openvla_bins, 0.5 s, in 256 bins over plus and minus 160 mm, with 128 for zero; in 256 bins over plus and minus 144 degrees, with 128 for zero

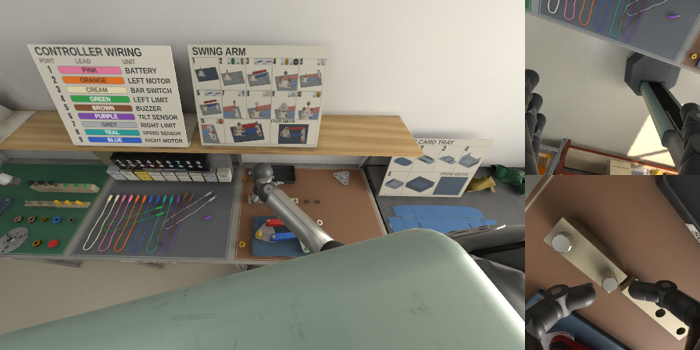R 1 98 844, 1 46 89, 66 -67 34, 27, tips 0 -24 129, 23 103 129, 0 21 131, -23 102 129. L -485 21 268, 0 56 83, 97 -19 13, 126, tips 0 76 145, 23 -74 147, 0 -74 147, -23 -74 147. Base. Head -13 56. Camera 1615, 0 -56 -83

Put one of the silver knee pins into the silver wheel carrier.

128 136 140 128 128 128 55 128 128 128 128 128 128 128 128 128 128 128 128 128 128 128 128 128 128 255 128 128 128 128 128 128 128 128 128 128 128 128 128 128 128 128 128
